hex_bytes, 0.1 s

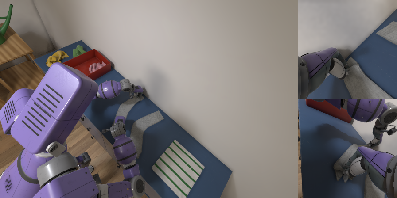R -52 984 387, 0 100 0, 3 0 100, 0, tips 15 39 125, 22 52 126, 4 50 125, -12 47 122. L 69 984 643, 0 100 0, -84 0 -55, 0, tips 15 -46 121, 17 -58 126, 4 -54 122, -13 -53 122. Base. Camera 1000, 14 83 53, 99 -16 0

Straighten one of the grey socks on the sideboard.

8008117E4800800800FFF8008008008008008008008008008008008007FC8107E1800800800FFF800800800800800800800800800800800800800800800
